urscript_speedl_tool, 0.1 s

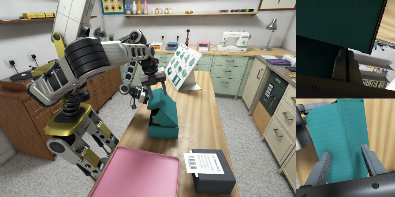R 42 341 621, 27 96 7, 96 -26 -9, 56. L 61 425 703, 95 32 -6, 4 5 100, 2. Base. Camera 514, -1 51 86, 100 2 0

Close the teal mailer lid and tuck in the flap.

speedl(in_tool([-0.001, 0.000, 0.018, 0.00, 0.00, 0.00]), a=5) # right
rq_move(125) # right
speedl(in_tool([0.000, 0.000, 0.000, 0.00, 0.00, 0.00]), a=5) # left
rq_move(255) # left
set_base([0.000, 0.000, 0.00])
